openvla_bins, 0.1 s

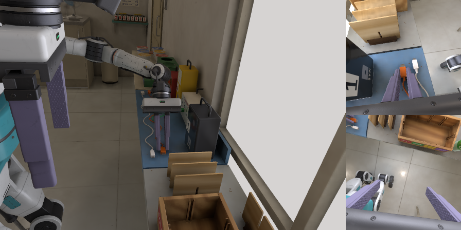R -172 42 341, -8 88 46, 25 47 -85, 128. L -35 109 806, 3 99 -12, -98 1 -19, 17. Base. Camera 488, 8 -88 -46

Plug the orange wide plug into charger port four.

128 128 128 128 128 128 255 127 119 124 129 120 124 0 128 128 128
